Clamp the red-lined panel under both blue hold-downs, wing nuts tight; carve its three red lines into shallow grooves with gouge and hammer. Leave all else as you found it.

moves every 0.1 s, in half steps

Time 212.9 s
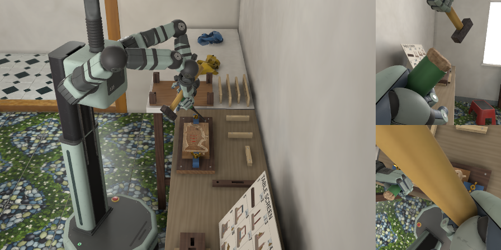C533 R490711645443540572551585493000t497520601i516534555m504532555r493529552e435653586 L487756674436545438448533579000t507462601i517469559m504469557r492471552e485691763

R512492564509560519500i501502498m501502498r498502497 L477496483484480515500
R512494564510560518500i502502498m501503498 L478498487485480513500
R510496566513560518500m502503498r498502497 L480502486485482513500
R512496567515560516500 L481504488485484510500
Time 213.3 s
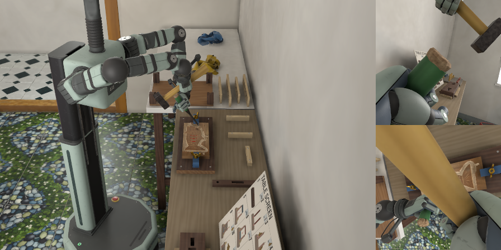C533 R494710658472527592537592484001t496520601i518534556m505533556r491529553e437660579 L484755671441532426435535568000t507462601i517469559m504469557r492471552e485700764

R512496567516560515500i501501496m501502496r500501495 L482506489487486509500
R509498564515556514500i500501495m499501494r501501494 L485508489488488508500
R508498560515552511500 L486508491490490506500
R506496548512544508500 L488506492491490505500
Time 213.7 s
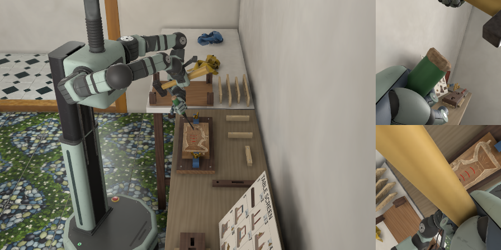C533 R498710674514512598522596485001t496520601i518533555m505533555r492529551e440666578 L481757668447520418426537557000t507462601i517469559m504469557r492471552e486708762

R502496538511534506500e520506522 L489504494496492504500
R501498526508524506500e516504521 L490502495497496503500
R501498516505516506500i499503497m500502497r500503499e512500519 L493500495497498503500
R498496507501508504500i499503498m500503497r501504499e508498515 L495500497499498501500
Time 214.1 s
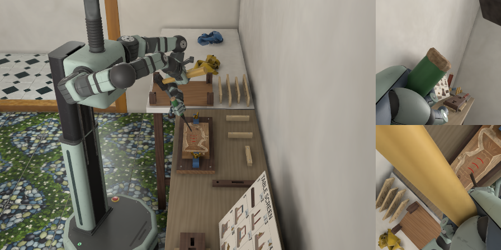C533 R500709679529507595517598488001t496520601i517534556m505533556r492529552e443666581 L480758667449516416423536553000t507462601i517469559m504469557r492471552e486711761

hold
Ri499502496m499502496
R496498498500500503500i500501495m499501495r501502495
Ri501500494m499501494r501501494
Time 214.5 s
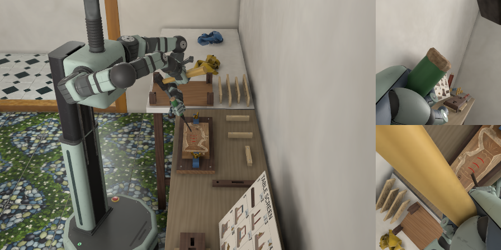C533 R500709680530507595518598487001t496520601i516534556m504533556r492530552e443666581 L480758667449516415423536553000t507462601i517469559m504469557r492471552e486712761

hold
hold
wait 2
R496496496
hold
